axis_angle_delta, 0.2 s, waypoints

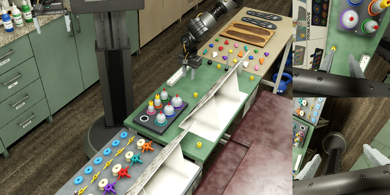R 365 -230 492, 0 0 -100, 0 -100 0, 110. L 318 372 155, 0 0 -100, -67 -74 0, 37. Base. Camera 1623 23 1125, -77 8 -64, 12 99 -2

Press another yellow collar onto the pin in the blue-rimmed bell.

right position: 0.0 0.0 0.0; rotation: -0.75 -0.61 0.26 0.1
left position: -1.4 4.3 0.4; rotation: 0.00 0.09 1.00 0.1
base: 0.0 0.0 0.0
